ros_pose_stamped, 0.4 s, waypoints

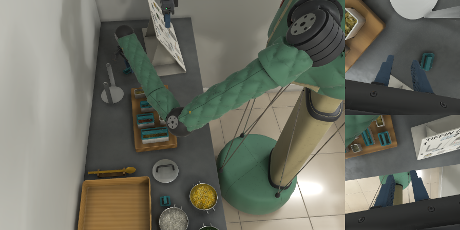R 601 -27 1201, 0 0 -100, 37 -93 0, 30. L 792 1 910, -1 0 -100, 80 -60 -1, 34. Base. Camera 317 1024 2017, 14 -57 -81, -97 -24 -1
right_pose: {position: {x: 0.6011, y: -0.0270, z: 1.2008}, orientation: {x: 0.982, y: 0.188, z: 0.000, w: 0.001}}
right_gripper: {position: 0.0298}
left_pose: {position: {x: 0.7920, y: 0.0005, z: 0.9105}, orientation: {x: -0.894, y: -0.448, z: 0.003, w: 0.003}}
left_gripper: {position: 0.0338}
base: {forward: 0.0000, left: 0.0000, turn_left: 0.000}

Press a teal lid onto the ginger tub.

right_pose: {position: {x: 0.6012, y: -0.0280, z: 1.2006}, orientation: {x: 0.982, y: 0.188, z: 0.000, w: 0.001}}
left_pose: {position: {x: 0.8342, y: -0.0695, z: 0.8774}, orientation: {x: -0.857, y: -0.515, z: 0.002, w: 0.001}}
base: {forward: 0.0000, left: 0.0002, turn_left: 0.000}
